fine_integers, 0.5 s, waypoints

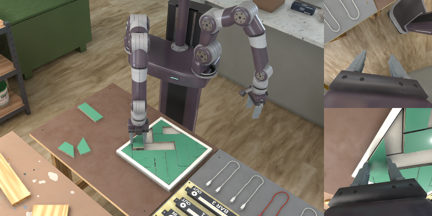R 406 14 51, 0 0 -100, -51 86 0, 51. L 108 469 212, 0 0 -100, -78 -62 0, 66. Base. Camera 1523 605 1382, -69 -29 -66, -44 90 6
40572,1443,5051,-8376,30234,-26,5089,10836,46907,21201,-28279,13592,-29,6584,0,0,0

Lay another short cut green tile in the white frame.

40575,1713,4979,-8352,30226,25,4505,10830,46875,21213,-28289,13594,60,6584,-10,2,2
